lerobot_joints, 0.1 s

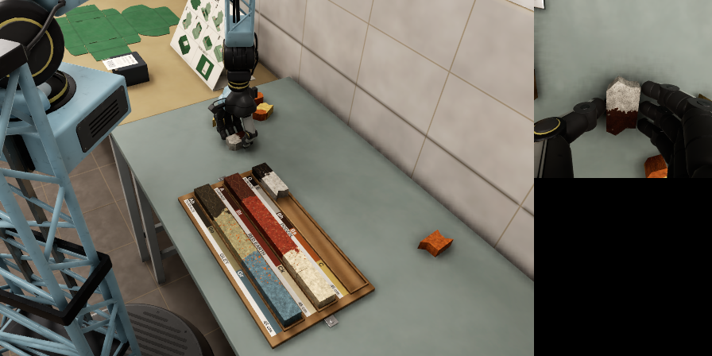R joints 25 63 9 110 -47 11 -31, 598 -168 33, 0 1 -100, 55 84 0, 47, tips 0 -36 176, 30 33 178, 0 34 178, -30 34 178. Torso joints 780. Base. Camera -418 -575 889, 70 21 -69, 33 -94 4
{"j1.pos": 25.4, "j2.pos": 63.1, "j3.pos": 9.1, "j4.pos": 110.1, "j5.pos": -47.2, "j6.pos": 10.7, "j7.pos": -31.3, "grip.pos": 31, "thumb_x.pos": 0.0, "thumb_y.pos": -36.3, "thumb_z.pos": 175.8, "index_x.pos": 30.3, "index_y.pos": 33.4, "index_z.pos": 178.0, "middle_x.pos": 0.0, "middle_y.pos": 34.0, "middle_z.pos": 178.3, "ring_x.pos": -30.3, "ring_y.pos": 33.6, "ring_z.pos": 178.0, "t1.pos": 779.8, "forward.pos": 0.0, "left.pos": 0.0, "turn_left.pos": 0.0}

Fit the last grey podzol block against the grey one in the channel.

{"j1.pos": 25.0, "j2.pos": 63.5, "j3.pos": 8.7, "j4.pos": 109.9, "j5.pos": -47.3, "j6.pos": 10.3, "j7.pos": -31.1, "grip.pos": 28, "thumb_x.pos": 0.0, "thumb_y.pos": -35.3, "thumb_z.pos": 175.8, "index_x.pos": 30.3, "index_y.pos": 32.4, "index_z.pos": 178.0, "middle_x.pos": 0.0, "middle_y.pos": 32.0, "middle_z.pos": 178.3, "ring_x.pos": -30.3, "ring_y.pos": 32.6, "ring_z.pos": 178.0, "t1.pos": 779.8, "forward.pos": 0.0, "left.pos": 0.0, "turn_left.pos": 0.0}
